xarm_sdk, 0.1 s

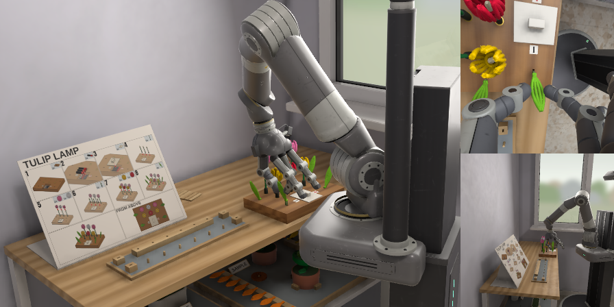R 352 -194 898, -20 -7 -98, -93 32 17, 18, tips 0 -21 176, 30 107 170, 0 20 178, -30 106 170. Base. Camera -342 1381 1608, 45 -83 -33, -89 -46 -6
arm.set_servo_cartesian([351.6, -194.0, 897.9, 170.0, -7.4, -107.8])
arm.set_gripper_position(98)
arm.move_thumb(0.0, -21.2, 175.8)
arm.move_index(30.3, 107.2, 170.3)
arm.move_middle(0.0, 19.6, 178.1)
arm.move_ring(-30.3, 106.2, 170.1)
base.move(0.0, 0.0, 0.0)

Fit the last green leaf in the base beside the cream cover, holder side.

arm.set_servo_cartesian([350.5, -194.7, 893.8, 170.0, -7.5, -107.8])
arm.set_gripper_position(12)
arm.move_thumb(0.0, -18.2, 174.7)
arm.move_index(30.3, 106.8, 170.6)
arm.move_middle(0.0, 15.3, 176.4)
arm.move_ring(-30.3, 106.6, 169.8)
base.move(-0.1, 0.0, 0.0)
